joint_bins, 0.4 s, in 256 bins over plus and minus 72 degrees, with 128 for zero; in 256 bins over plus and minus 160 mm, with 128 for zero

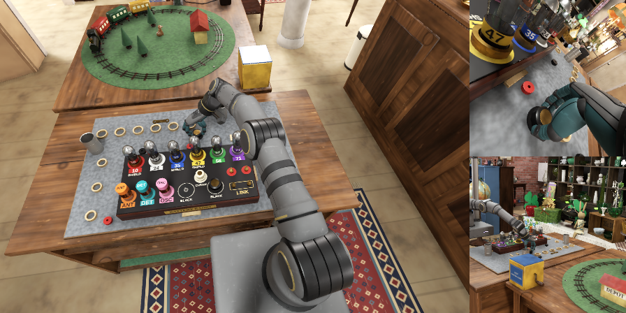R joints -7 76 10 39 31 63 -94, 597 210 35, 0 0 -100, 1 100 0, 32, tips 13 15 104, 18 58 106, 3 61 105. Torso joints 520. Base. Head -9 56. Camera 11 149 725, 55 -8 -83, -15 -99 0

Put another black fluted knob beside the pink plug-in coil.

128 112 128 128 125 143 136 50 129 130 128 128 127 128 128 127 128 128 128 128 128 128 128
